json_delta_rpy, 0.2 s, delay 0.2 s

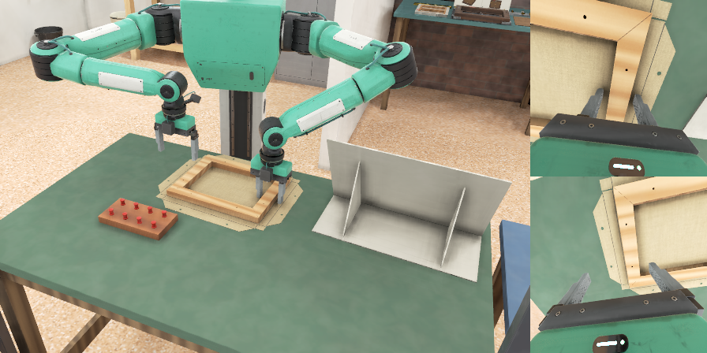R 442 -106 101, -1 0 -100, 30 95 0, 110. L 507 187 15, 0 0 -100, 30 95 0, 57. Base. Camera 1605 290 784, -84 -9 -54, -13 99 3

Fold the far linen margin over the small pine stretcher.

{"left": {"position": {"x": 0.4, "y": -0.5, "z": 9.1}, "grip": 0.54}}
